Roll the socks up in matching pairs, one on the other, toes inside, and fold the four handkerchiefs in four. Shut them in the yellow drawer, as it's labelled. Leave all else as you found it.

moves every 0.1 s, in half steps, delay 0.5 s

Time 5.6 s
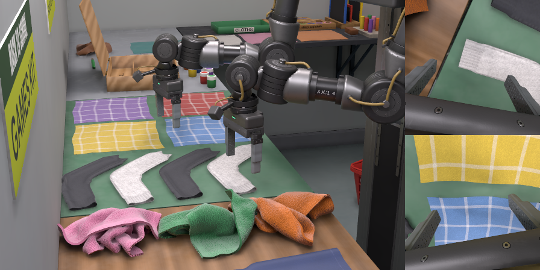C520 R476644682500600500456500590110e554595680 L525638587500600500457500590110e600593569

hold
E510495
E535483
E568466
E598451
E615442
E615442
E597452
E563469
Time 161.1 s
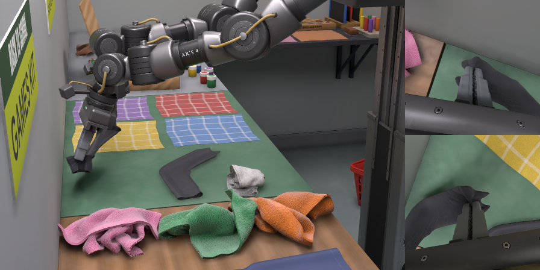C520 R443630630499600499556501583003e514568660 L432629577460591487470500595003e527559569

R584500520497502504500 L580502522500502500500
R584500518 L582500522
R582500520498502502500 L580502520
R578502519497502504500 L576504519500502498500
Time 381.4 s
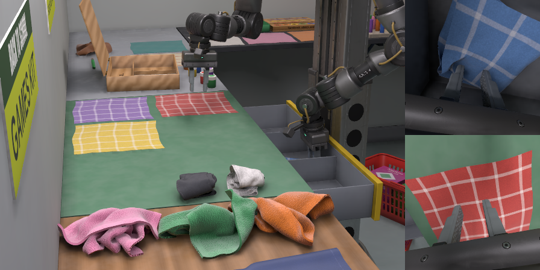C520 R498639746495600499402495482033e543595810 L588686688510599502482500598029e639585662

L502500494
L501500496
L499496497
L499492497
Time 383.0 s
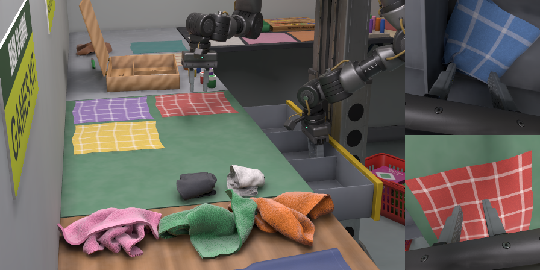C520 R498639746495600499402495482033e543595810 L587678685510599502482500598052e643583661

L475470504499500508500
L477476505499500508497
L482482502
L487486502499500504500
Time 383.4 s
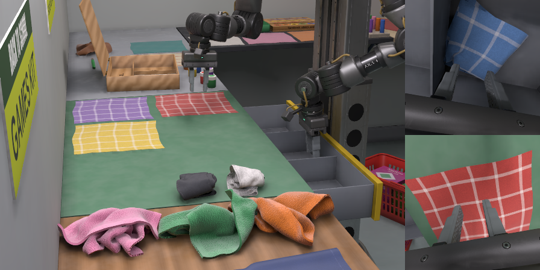C520 R498639746495600499402495482033e543595810 L584672685508600502482500598042e645582662

hold
L497498501
hold
hold
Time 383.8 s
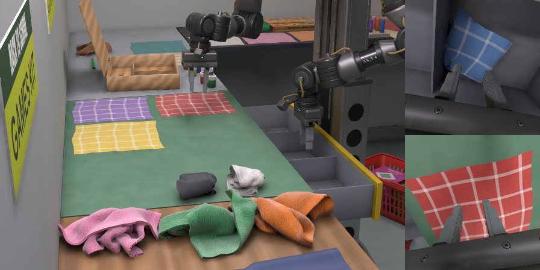C520 R498639746495600499402495482033e543595810 L579666686502600501482500598036e645582660

hold
L499492497499502502500
L498484495
L493470491496504505500
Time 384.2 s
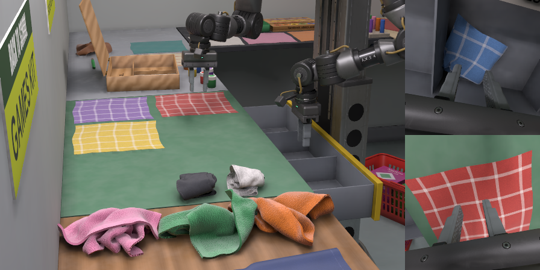C520 R498639746495600499402495482033e543595810 L577664686500600500482500598036e644582659

L489458490495506507500
L486448486495508509500
L482444485492508510500
L478440484492510512500
L474442482492512512500
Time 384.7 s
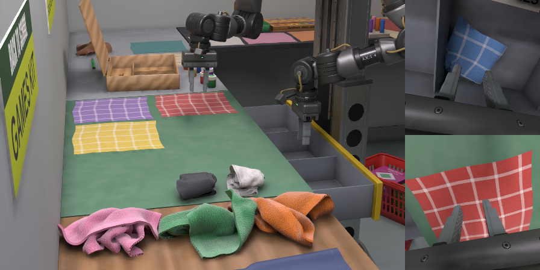C520 R498639746495600499402495482033e543595810 L577662685499600499483500599036e645581658

L473446486492512512500
L473454486492512512497
L464462487493516508500
L457470489495522502500
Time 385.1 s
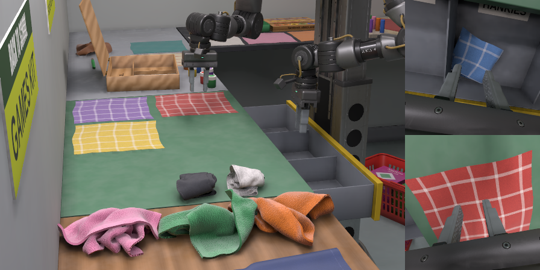C520 R499639746495600499402495482033e543595810 L574651683492600494489505599036e642579647

L447474488494528498500
L432476482494532498500
L416478479494534498500
R496500499 L405478475492536497500
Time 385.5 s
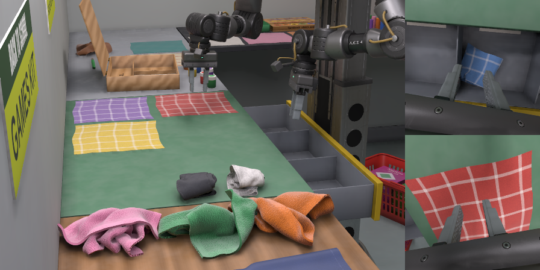C520 R498639746495600499402495482033e543595810 L568640679483598489497510599034e628574628

R491498495 L397478474492538499500
R484492490 L392478475492538499500
R472484484499500502500 L394480477492538499500
R459478477 L394478477492538499500
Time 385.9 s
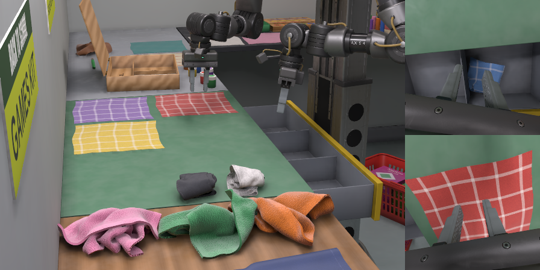C520 R499639746495600499402495482033e543595810 L556635677482598490517513598033e634580642

R445472470499500502500 L397476478494536500500
R438466465499500504500 L400474482494532498500
R429460460 L402470482497530497500
R426458457501500504500 L405466486498530495500
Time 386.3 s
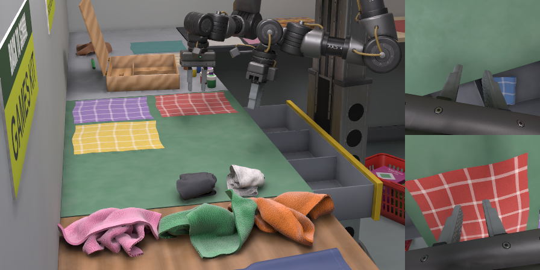C520 R496637744495600499402494482033e540595808 L533630671480598490545518587033e618592661

R437464463 L421468489500524494500
R451470472501500504500 L435472492499520496500
R459474477 L445474493499516496500
R461474478 L447474494499516496500
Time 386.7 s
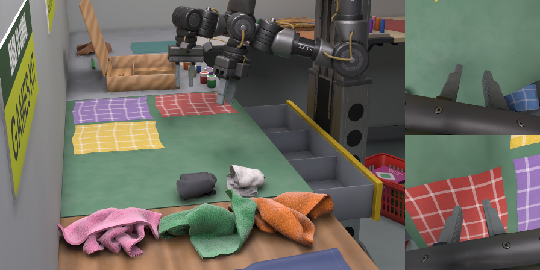C520 R483631737493600498402492482033e532594799 L512624667480598492565520574033e597595669

R461476478499500502500 L445474493499516496500
R459476477499500504500 L443476493499516497500
R461476478 L441476492499514497500
R463476478499500502500 L443474494499514496500
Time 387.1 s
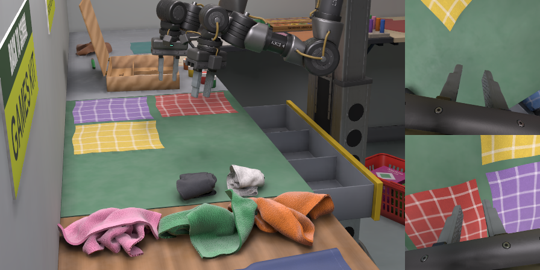C520 R473625731490600499402490482033e525592791 L499619665482598495575517563033e583594672

R467476480499500502500 L444472495499516496500
R467476480499500504500 L444472495499516496500
R468478482 L444474495499516496500
R467476480 L441472494499516496500
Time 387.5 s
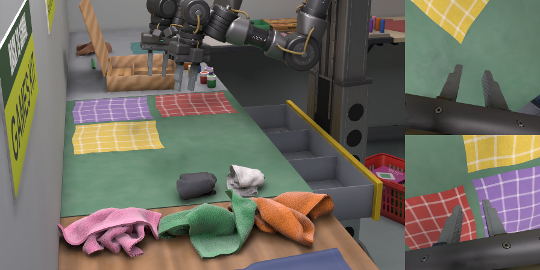C520 R465620727489599498402489482033e518589785 L488614664484599496582515555033e569590673

R458464475 L426464493499518496500
R448452467501500496500 L412454492499522496500
R441442464502500494500 L408454491499524496500
R439438462501500492500 L413458493499524496500
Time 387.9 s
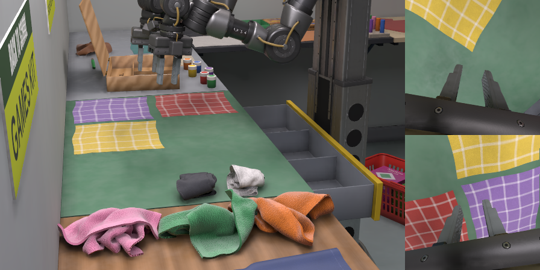C520 R458615722487599498402487482033e513586780 L476609663488599497588512545033e556585673

R442440465501500492500 L428464494499520496500
R450442467500500494500 L442468496499516496500
R464456477501500496500 L459476496499510497500
R478470486501500498500 L475484500500506500500
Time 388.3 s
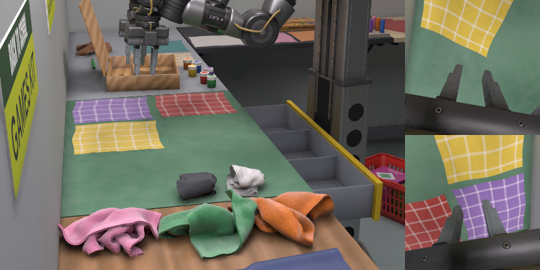C520 R447605716489599498402489482033e503577769 L458600661492600499595508530033e535570672

R490484492 L487492500
hold
R500500500
hold
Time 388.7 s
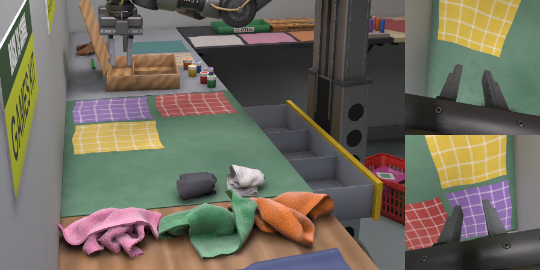C520 R437595709494600499402494482033e496568761 L446594660495600499598505519033e525559671

hold
R500502500 L501502498
R500510500e496508501 L500510500e500510500
R502522501e496520501 L500522500e500522500
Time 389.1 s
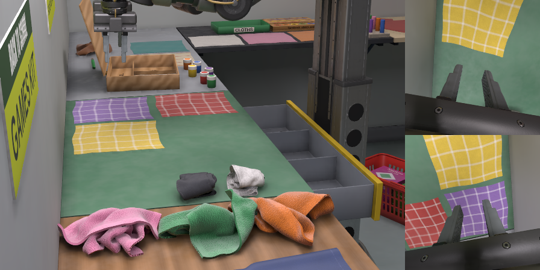C520 R435592708495600499402495482033e493563758 L444593660495600500598505517033e522554670

R500534500e497534501 L500534500e500536500
R500544500e501542498 L500544500e500542500
R500554500e503546499 L500554500e502546501
R500550500e503544499 L500550500e500544500
R500544500e501542498 L502544501e500542500
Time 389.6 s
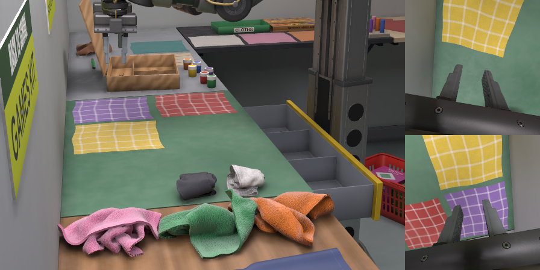C520 R435594708495600499402494482033e492564758 L444594660495600500598505518033e522555670

R500540500e501542498 L502540501e500542500
R502542501e500542500 L500542500e500542500
R500542500e498542499 L500540500e500542500
R500542500e498542499 L500542500e500542500
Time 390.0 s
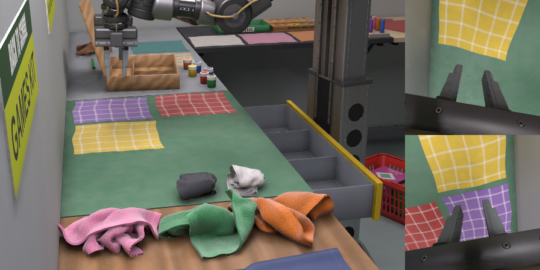C520 R435605708495600499402495482033e493574758 L444605659495600500598505518033e522565670

R500540500e499542497 L500540500e500542500
R500542500e501542498 L500542500e500542500
R500540500e501542498 L500540500e500542500
R502540501e498542499 L500542500e500542500
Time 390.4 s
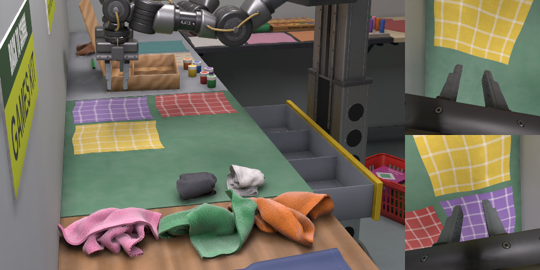C520 R435613708495600499402494482033e493581758 L444613660495600500598505517033e522572670

R502540501e498542499 L500540500e500542500
R500540500e498542499 L500540500e500542500
R500542500e499542497 L502540501e500544500
R500542500e501542498 L502542501e500544500
